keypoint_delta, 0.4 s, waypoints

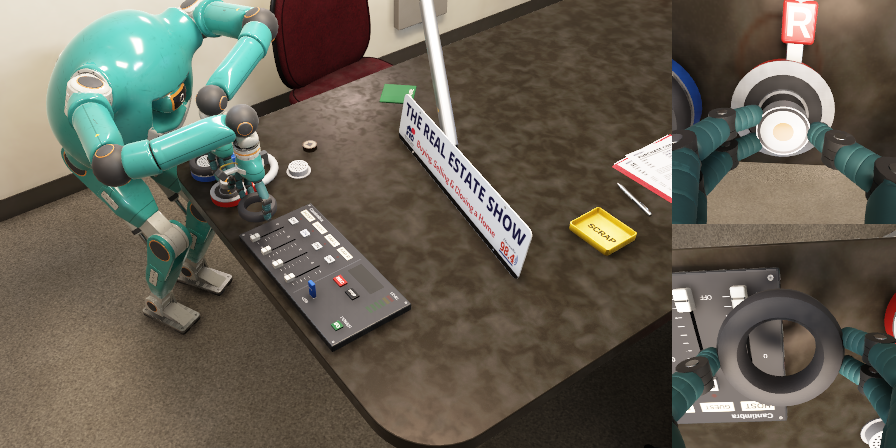R -248 1135 1362, 1 100 0, -55 0 84, 85, tips 0 -55 145, 12 47 146, -12 47 146. L -339 1164 1495, 0 100 0, 54 0 -84, 32, tips 0 26 145, 12 -23 146, -12 -23 146. Base. Camera 1215, -3 66 75, 100 5 0

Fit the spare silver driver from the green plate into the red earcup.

R500500500492500512508500487t500550489i500460492m500461492 L500508500492499512508499487t500483494i500512496m500512496 B500500500
